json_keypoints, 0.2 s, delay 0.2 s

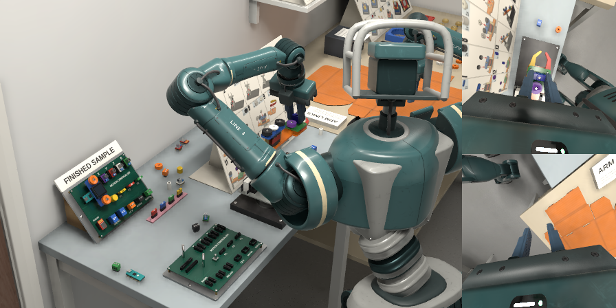R 319 -352 980, 0 0 -100, 100 3 0, 32. L 334 21 1015, 13 -26 -96, -90 -44 0, 22. Base. Camera -950 994 1935, 72 -43 -54, -52 -86 0
{"right": {"points": [319.4, -351.5, 1099.8, 293.2, -352.7, 979.9, 345.6, -351.3, 979.8]}, "left": {"points": [319.2, 51.2, 1129.6, 315.6, 11.5, 1014.5, 353.0, 29.6, 1014.6]}, "base": [0.0, 0.0, 0.000]}

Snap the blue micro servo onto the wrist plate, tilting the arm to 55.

{"right": {"points": [319.7, -351.9, 1099.1, 293.3, -353.0, 979.2, 345.7, -351.5, 979.1]}, "left": {"points": [340.2, 5.8, 1105.1, 331.7, -11.3, 985.6, 359.8, 2.3, 985.7]}, "base": [0.1, -0.1, 0.000]}
